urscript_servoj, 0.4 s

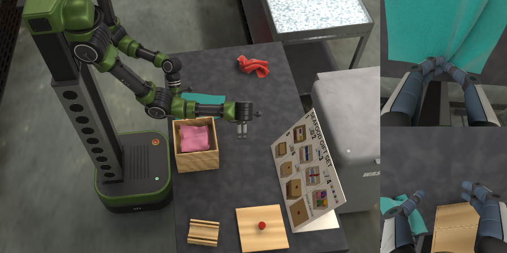R joints 13 26 68 40 -99 86, 617 -271 102, 0 0 -100, -8 -100 0, 69, tips 0 -44 145, 12 43 147, -12 43 146. L joints -37 -10 100 33 -67 121, 338 -41 22, 1 0 -100, 1 -100 0, 0, tips 0 6 147, 12 -5 147, -12 -7 147. Torso joints 717. Base. Camera 404 -1271 1566, -1 58 -81, 99 -8 -7
servoj([0.2237, 0.4537, 1.1925, 0.7011, -1.7217, 1.5046]) # right
rq_move(115) # right
set_thumb([0.000, -0.044, 0.145]) # right
set_index([0.012, 0.043, 0.147]) # right
set_middle([-0.012, 0.043, 0.146]) # right
servoj([-0.6461, -0.1676, 1.7404, 0.5797, -1.1619, 2.1049]) # left
rq_move(255) # left
set_thumb([0.000, 0.006, 0.147]) # left
set_index([0.012, -0.005, 0.147]) # left
set_middle([-0.012, -0.007, 0.147]) # left
set_torso([0.717])
set_base([0.000, 0.000, 0.0000])

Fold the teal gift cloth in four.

servoj([0.1984, 0.4116, 1.2496, 0.7044, -1.7001, 1.5556]) # right
rq_move(163) # right
set_thumb([0.000, -0.031, 0.145]) # right
set_index([0.012, 0.030, 0.147]) # right
set_middle([-0.012, 0.030, 0.147]) # right
servoj([-0.6453, -0.1682, 1.7411, 0.5810, -1.1626, 2.1041]) # left
set_thumb([0.000, -0.006, 0.141]) # left
set_index([0.012, 0.004, 0.144]) # left
set_middle([-0.012, 0.003, 0.143]) # left
set_base([0.000, 0.000, 0.0001])
